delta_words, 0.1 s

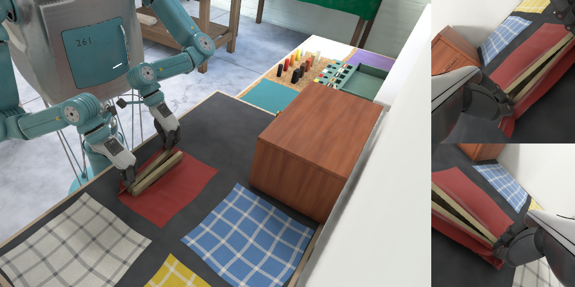R -205 640 550, 0 100 0, 82 0 -58, 0, tips 15 43 123, 21 53 125, 4 50 124. L -112 646 706, 0 100 -1, -81 0 58, 0, tips 16 -40 125, 22 -50 126, 4 -47 126. Base. Camera 687, 4 67 74, 100 -6 0

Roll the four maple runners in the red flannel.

R right 8 down 1 near 5 tipaway 0t505533482i498475487m501491495 L right 8 near 5 tipaway 0t505461478i495528484m501514492
